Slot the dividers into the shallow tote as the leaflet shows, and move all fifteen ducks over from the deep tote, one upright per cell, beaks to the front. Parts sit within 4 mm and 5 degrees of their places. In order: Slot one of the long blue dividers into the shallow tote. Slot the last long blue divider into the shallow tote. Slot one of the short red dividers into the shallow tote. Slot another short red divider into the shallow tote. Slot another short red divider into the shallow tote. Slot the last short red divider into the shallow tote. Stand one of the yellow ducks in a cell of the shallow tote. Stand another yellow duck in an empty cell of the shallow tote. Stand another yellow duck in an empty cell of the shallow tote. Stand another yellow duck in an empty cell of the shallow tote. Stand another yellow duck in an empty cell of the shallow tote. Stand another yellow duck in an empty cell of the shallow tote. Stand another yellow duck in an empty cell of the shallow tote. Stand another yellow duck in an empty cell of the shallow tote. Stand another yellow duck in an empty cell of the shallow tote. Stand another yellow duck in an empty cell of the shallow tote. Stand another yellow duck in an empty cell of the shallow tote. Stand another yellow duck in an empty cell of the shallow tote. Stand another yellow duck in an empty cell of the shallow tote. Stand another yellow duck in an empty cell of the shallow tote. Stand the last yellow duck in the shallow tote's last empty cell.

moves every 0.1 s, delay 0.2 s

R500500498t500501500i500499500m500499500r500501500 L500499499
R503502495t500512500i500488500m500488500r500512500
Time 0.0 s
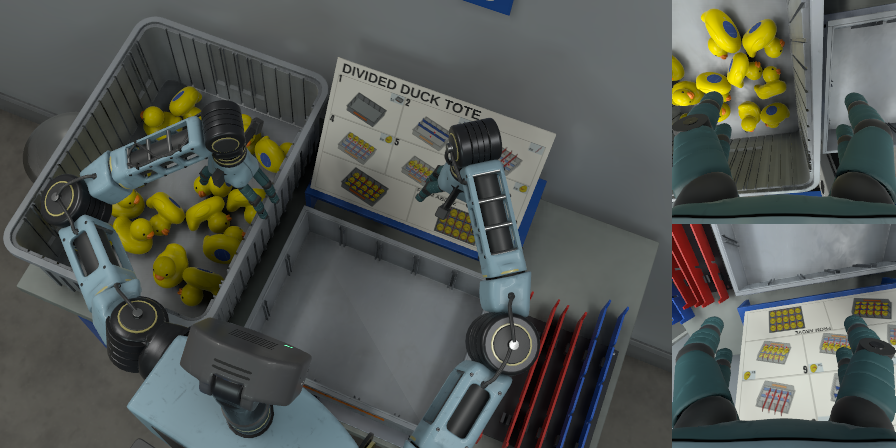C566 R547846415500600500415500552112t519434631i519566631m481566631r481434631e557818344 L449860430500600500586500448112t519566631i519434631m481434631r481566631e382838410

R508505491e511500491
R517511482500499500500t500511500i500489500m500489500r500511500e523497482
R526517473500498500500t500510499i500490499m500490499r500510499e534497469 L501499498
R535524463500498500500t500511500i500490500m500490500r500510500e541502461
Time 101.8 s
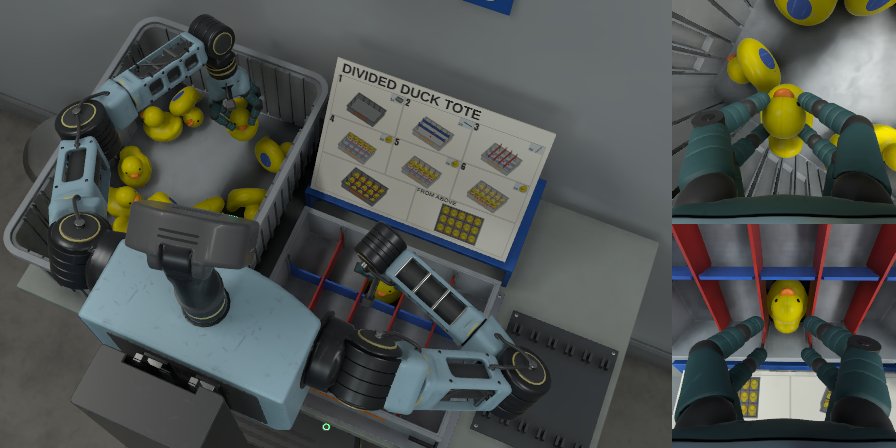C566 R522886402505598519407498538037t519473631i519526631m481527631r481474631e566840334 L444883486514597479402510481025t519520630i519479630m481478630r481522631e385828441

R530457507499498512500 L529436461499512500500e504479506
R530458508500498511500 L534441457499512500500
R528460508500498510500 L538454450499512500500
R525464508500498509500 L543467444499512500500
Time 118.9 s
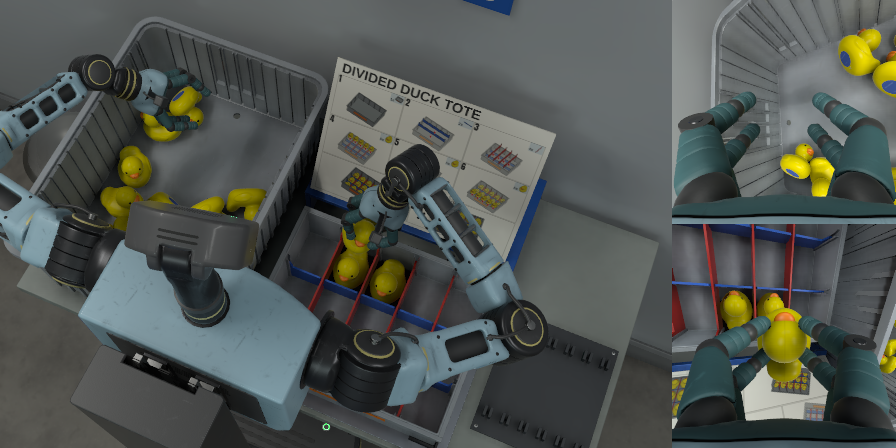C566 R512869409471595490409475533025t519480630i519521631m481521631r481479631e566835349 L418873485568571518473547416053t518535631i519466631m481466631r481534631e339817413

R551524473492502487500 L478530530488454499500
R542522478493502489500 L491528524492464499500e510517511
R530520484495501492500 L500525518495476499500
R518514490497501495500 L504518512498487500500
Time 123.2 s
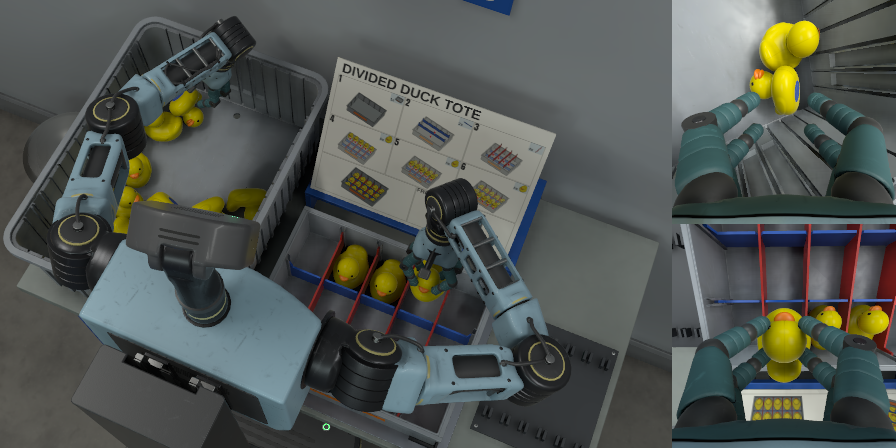C566 R537882395490597476408500539026t519480631i519521631m481521631r481479631e570832337 L418894507453588508429457556044t518530631i519470631m481470631r481530631e398828443

hold
R499507499
R500516499 L499500499
R500528498501499501500
R499536498 L498502499
R499539499i501480492 L496506499500499501500
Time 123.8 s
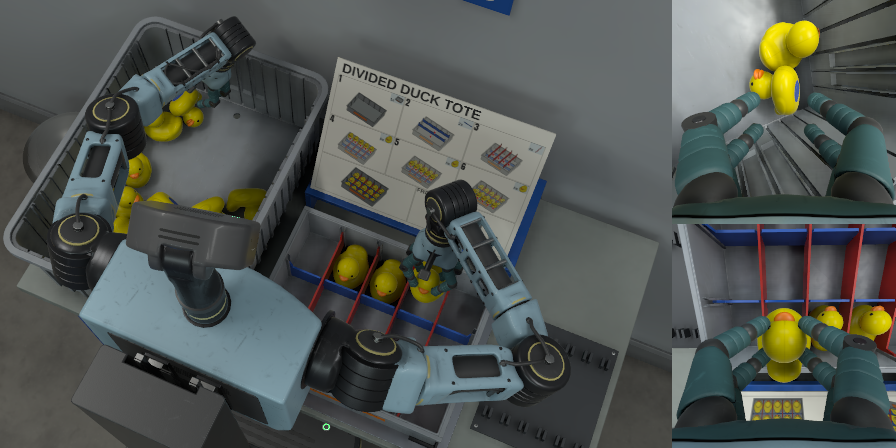C566 R537886395490597476408500539026t519480631i519521631m481521631r481479631e570833337 L418894507454588508429457556044t518530631i519470631m481470631r481530631e398828443

R499538499 L493512499
R499534499 L488522500500499502500
R500529499 L484528500500499502500
R500523499 L485527500
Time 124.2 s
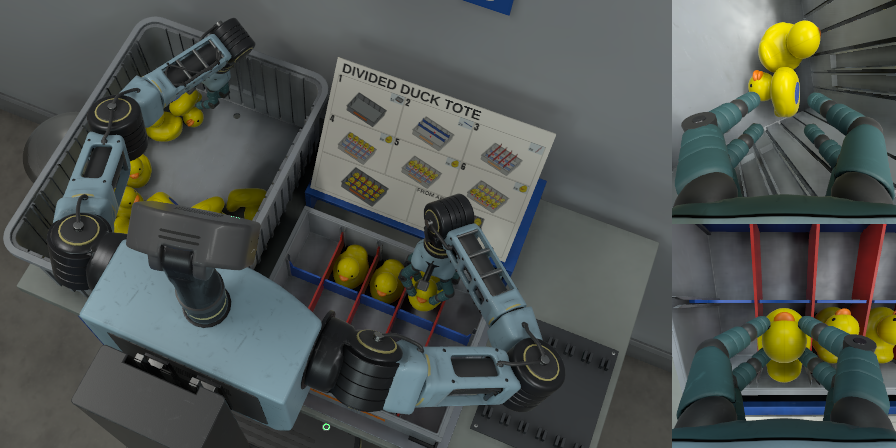C566 R537899395489596476408499538025t519480631i519521630m481521631r481479631e568837336 L417896507453588508429457556044t518530631i519470631m481470631r481530631e399830442

R500517499 L487521500500500501500
R499512499 L491515500
R499508499 L494509499
L496505499
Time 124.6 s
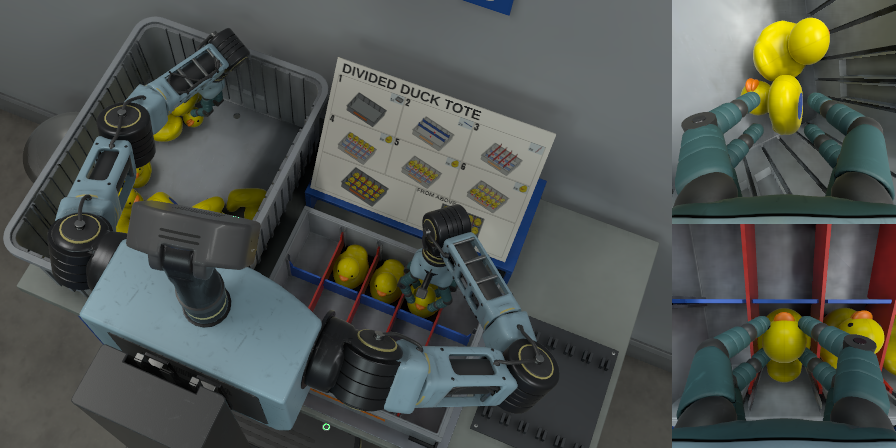C566 R537908395489597476408499538025t519480631i519521630m481521631r481479631e567840337 L411906508451587507430456555044t518530631i519470631m481470631r481530631e403833441

hold
hold
hold
R500502499t500509498i500485495m500485496r500514496 Lt500494500i500506500m500506500r500494500
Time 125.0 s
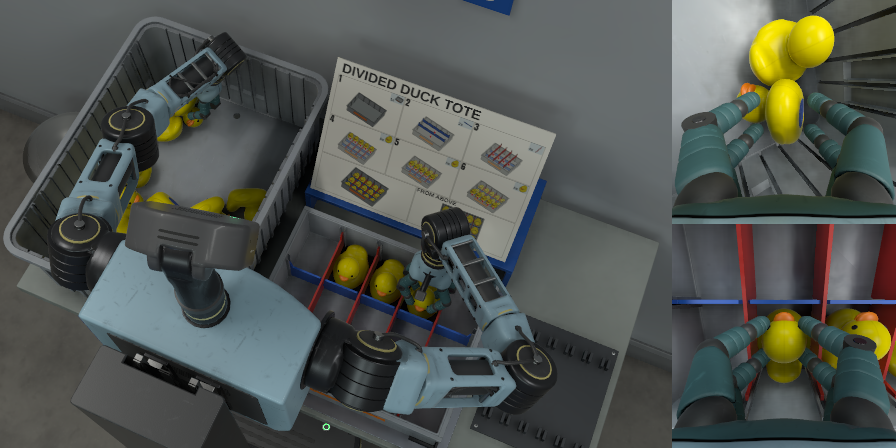C566 R537908395490597477408499538025t519479631i519521630m481521631r481479631e567840337 L410908508451587507430455555044t518530631i519470631m481470631r481530631e403834440

R500503499t500503500i500495499m500495499r500505499 L499500499t500488500i500512500m500512500r500488500
R500502499t500499500i500501500m500501500r500499500
R500501499t500497500i500503500m500503500r500497500 L499500499t500489500i500512500m500512500r500488500
R501496500t500496500i500504500m500504500r500496500 Lt500500499i500502499m500503499r500497499
